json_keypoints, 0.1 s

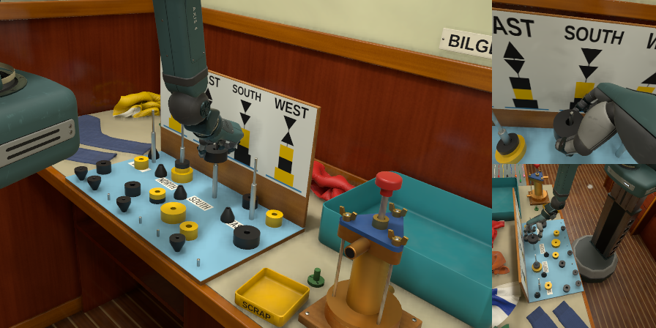R 668 5 954, 37 44 -82, 77 -64 0, 33, tips 15 13 124, 15 77 125, 7 45 63. Camera -267 -483 1400, 83 37 -41, 43 -90 6
{"arm": {"points": [623.1, -47.1, 1052.3, 647.4, 22.5, 954.0, 687.8, -11.5, 954.1], "thumb": [14.7, 13.1, 124.4], "index": [15.0, 76.9, 125.2], "middle": [6.6, 45.0, 62.8]}}

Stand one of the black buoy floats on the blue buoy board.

{"arm": {"points": [622.8, -47.8, 1029.2, 653.2, 16.7, 930.8, 682.1, -7.7, 931.0], "thumb": [15.2, 26.4, 122.4], "index": [16.3, 63.2, 123.2]}}
